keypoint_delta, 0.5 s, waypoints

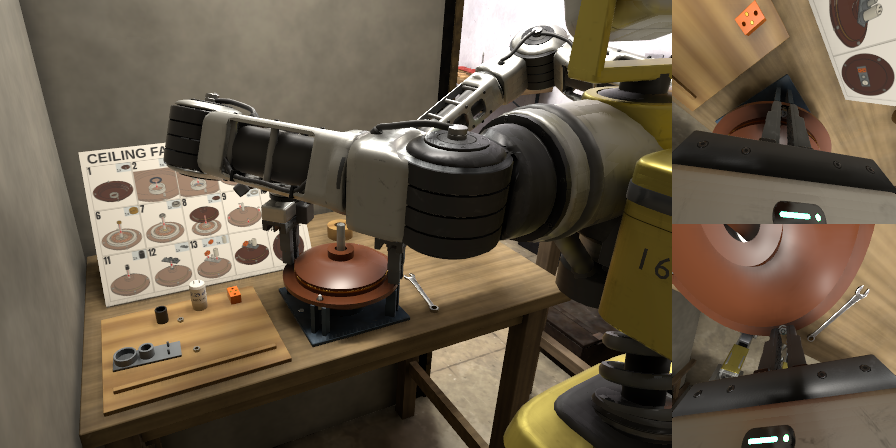R 100 452 754, 0 100 1, 38 0 92, 9. L -90 454 830, 0 100 0, 38 0 93, 10. Base. Camera 542, 0 42 91, 100 1 0

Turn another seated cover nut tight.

R498500498490500514510500485 L501499503512500483491500513 B500500500
